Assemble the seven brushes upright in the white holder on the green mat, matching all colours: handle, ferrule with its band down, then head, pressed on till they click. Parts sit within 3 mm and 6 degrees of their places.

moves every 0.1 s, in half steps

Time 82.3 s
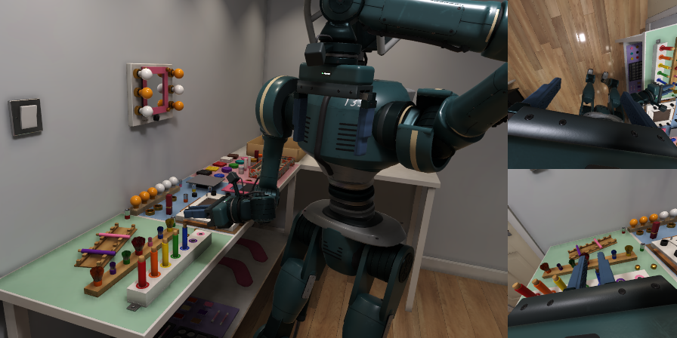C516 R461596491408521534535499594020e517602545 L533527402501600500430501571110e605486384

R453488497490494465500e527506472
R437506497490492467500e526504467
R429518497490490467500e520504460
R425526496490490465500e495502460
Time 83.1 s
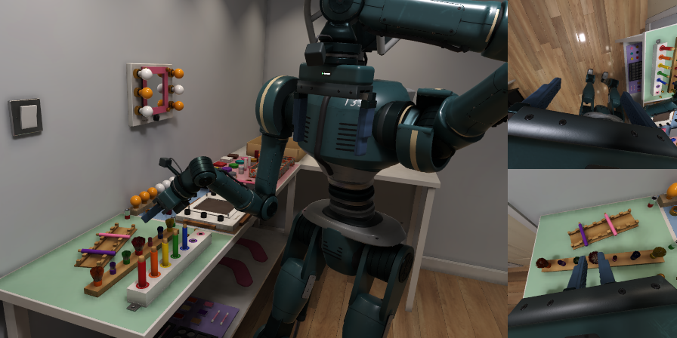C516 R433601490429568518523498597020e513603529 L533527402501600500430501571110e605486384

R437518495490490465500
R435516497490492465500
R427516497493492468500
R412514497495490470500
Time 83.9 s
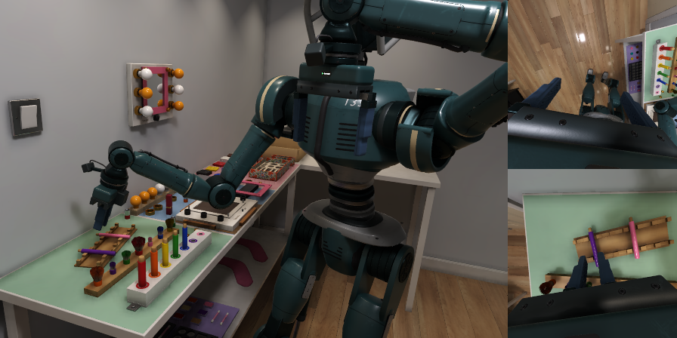C516 R401610490469595503510500600020e480589516 L533527402501600500430501571110e605486384

R475540502498498465500
R489546502498500465500
R495546503498500467500
R497538503498500475500
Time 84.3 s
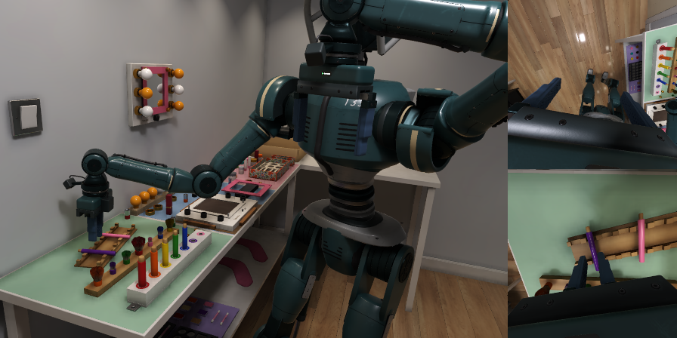C516 R398619491495600500509500600020e470580513 L534527402501600500430501571110e605486384

R500526502498500483500
R500514500500500492500
hold
hold
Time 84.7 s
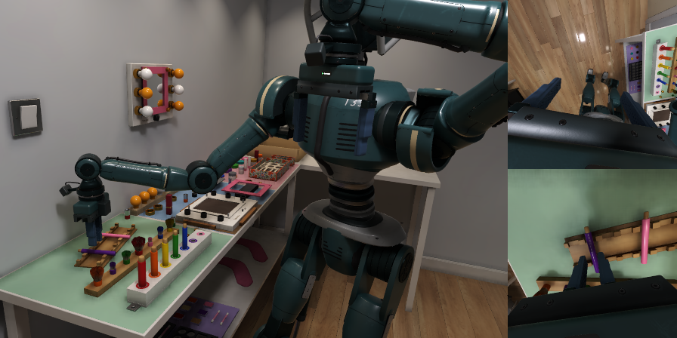C516 R397622491503600500509500600020e467577513 L533527402501600500430501571110e605486384

hold
hold
R500512502500498500500
R500524502
R501538502
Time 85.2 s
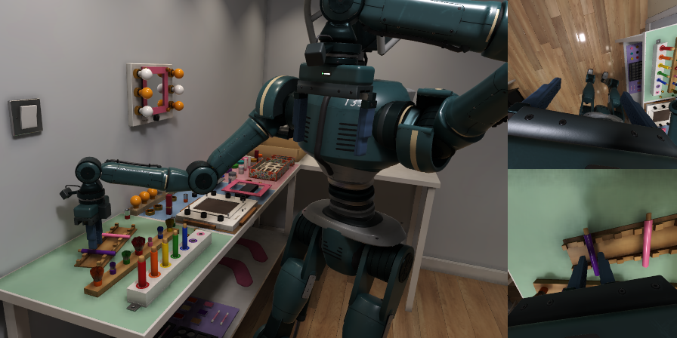C516 R397625491503600500508500600020e467577513 L533527402501600500430501571110e605486384

R500542500
R500532500
R500516500
hold
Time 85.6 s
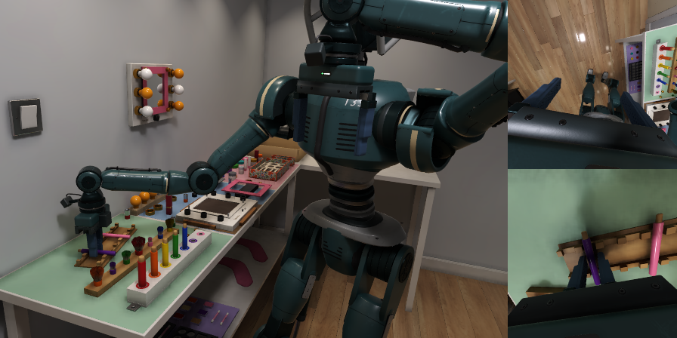C516 R398631491503600500508500600020e468578513 L533527402501600500430501571110e605486384

hold
hold
R500500500500500500480
hold
hold
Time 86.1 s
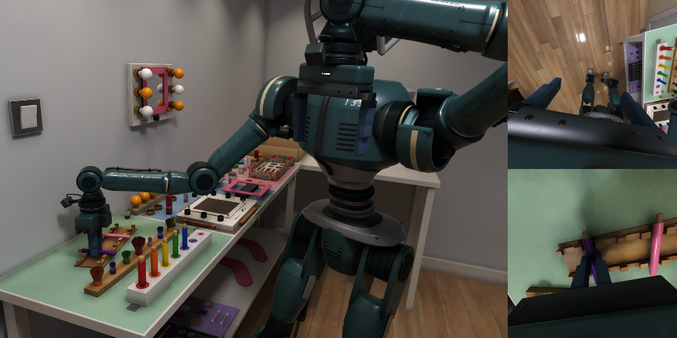C516 R398631491503600500508500600012e468578513 L533527402501600500430501571110e605486384

hold
hold
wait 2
Re494500515
Re492500523
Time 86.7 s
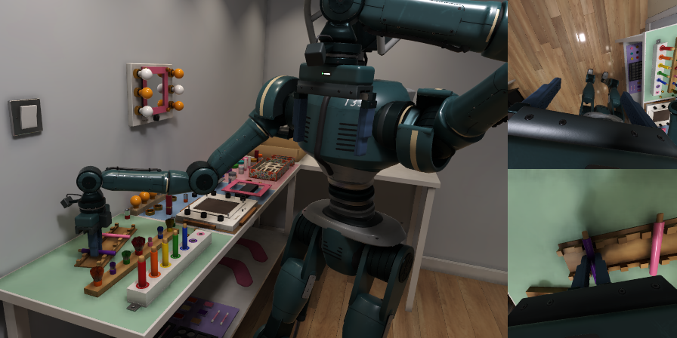C516 R397631491503600500508500600011e467578514 L534527402501600500430501571110e605486384

R500494500500500502500
R500482498500500508500e506512516
R502464499501500515500
R502440499502500525500
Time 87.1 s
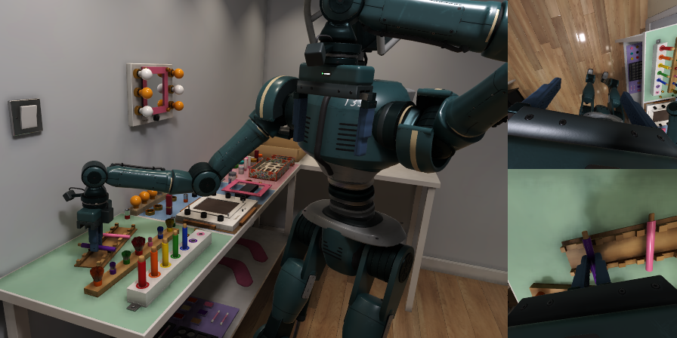C516 R398626491495600500508500600011e469580518 L533527402501600500430501571110e605486384

R505424497503500532500
R509418498504500536500
R516426502504502536500e539532509
R525442508504506536500e545536511
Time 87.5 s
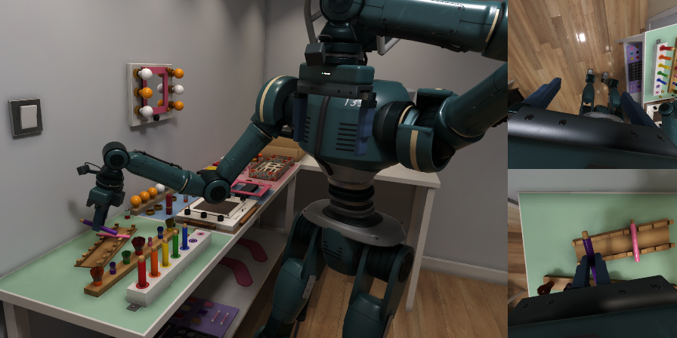C516 R399611491473596503508499600011e476587521 L533527402501600500430501571110e605486384

R536458513506510534500
R545472517506512534500
R552480517507514532500
R553484519507516532500
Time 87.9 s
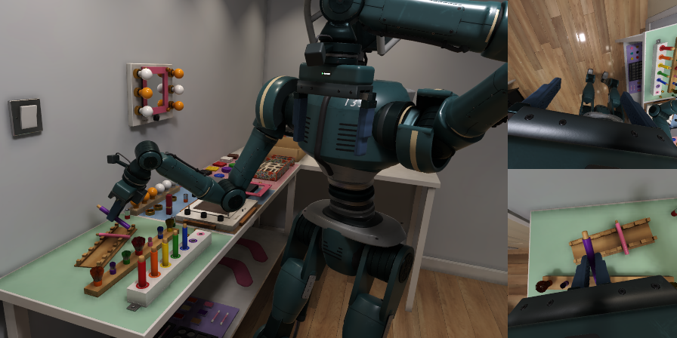C516 R410604494448584511518498598011e488595527 L534527402501600500430501571110e605486384

R557486520509516533500
R559488520508516535500
R559488520508516535500
R557490520507516532500
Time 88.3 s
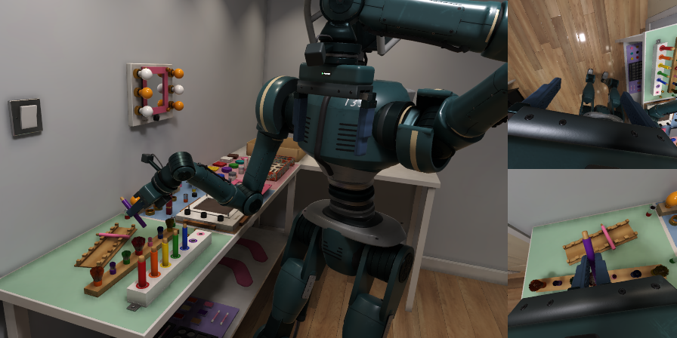C516 R422601498430568522529498596011e501601534 L534527402501600500430501571110e605486384

R559490520509514533500
R571490521510516533500
R579490521513516532500e557504536
R588492521513518530500e544500539
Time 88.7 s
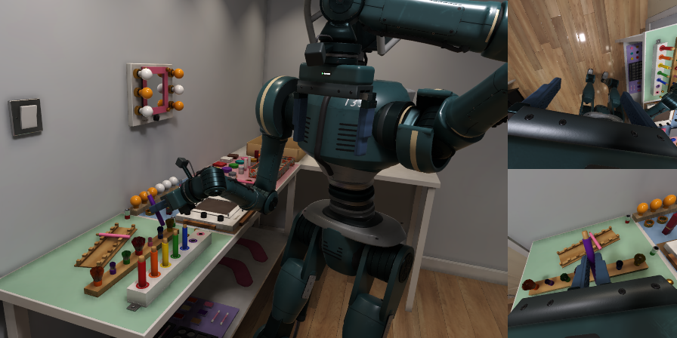C516 R437598502419548535539499592011e514602541 L534527402501600500430501571110e605486384

R589494522515518530500e539496536
R589496522515520530500e543496527
R584502518515518530500e541496518
R567514514516514528500e525498516
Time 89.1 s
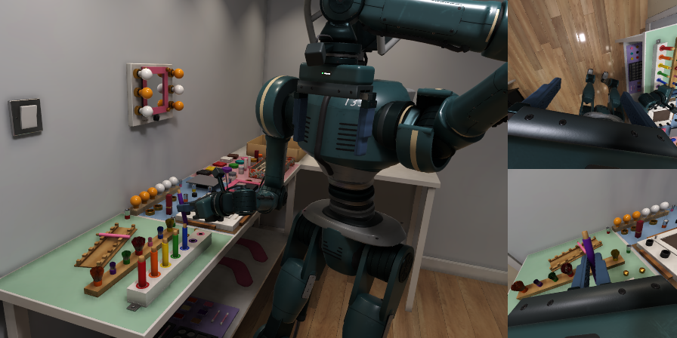C516 R456598505416525548550500587011e523602547 L534527402501600500430501571110e605486384

R547524511514510526500e506498516
R523526508512506519500e497498512
R508522502507502512500e496498507
R502512500505500505500
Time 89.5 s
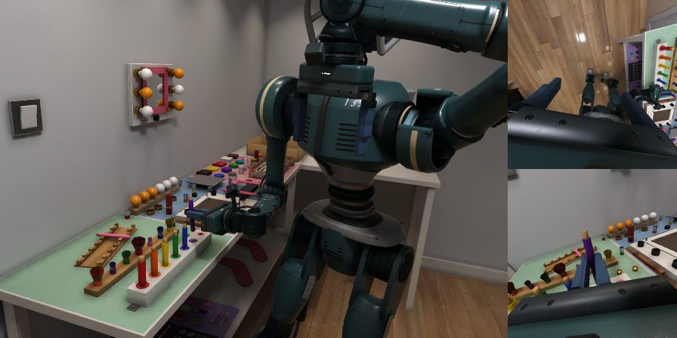C516 R460603506415511552553500585011e524601550 L533527402501600500430501571110e605486384

R500504500501500502500
hold
hold
hold
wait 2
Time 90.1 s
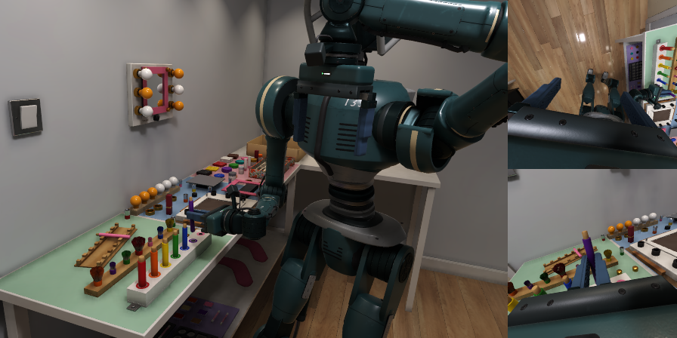C516 R460603506415510552553500585011e523601550 L533527402501600500430501571110e605486384

R503510497503500503500
R505518495506500508500e488500499
R508524494506500510500e486500499
R505524495506500510500
